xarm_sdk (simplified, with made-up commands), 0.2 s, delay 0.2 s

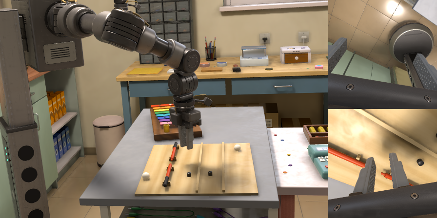R 317 -601 882, 0 0 -100, 14 -99 0, 24. L 498 308 1156, 0 0 -100, -34 -94 0, 110. Base. Camera -386 -1871 1413, 43 86 -27, 89 -46 -7
right.set_servo_cartesian([316.9, -601.4, 881.8, -179.9, -0.2, 8.1])
right.set_gripper_position(183)
left.set_servo_cartesian([497.6, 307.7, 1155.7, -180.0, 0.0, -19.8])
left.set_gripper_position(850)
base.move(0.0, 0.0, 0.0)

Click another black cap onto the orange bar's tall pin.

right.set_servo_cartesian([278.2, -675.2, 867.4, -180.3, 0.0, 6.8])
left.set_servo_cartesian([497.6, 308.1, 1155.6, -179.9, 0.0, -19.8])
